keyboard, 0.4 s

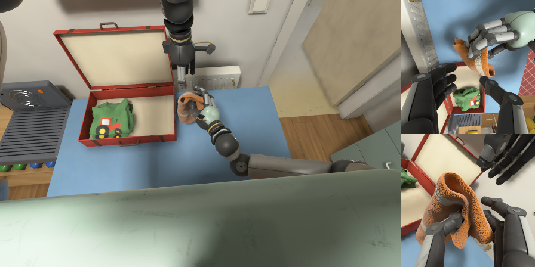R -23 564 426, -46 10 88, 63 -67 40, 8, tips 0 -11 145, 23 33 147, 0 15 145, -23 17 147. L -55 474 448, 0 100 0, -9 0 -100, 45, tips 0 32 145, 23 -31 147, 0 -31 147, -23 -30 147. Base. Head -5 64. Camera 804, 0 90 44, 100 0 0

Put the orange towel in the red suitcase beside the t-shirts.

R> d2 r2 s1 k2 q1 l2 x8 L> a10 r18
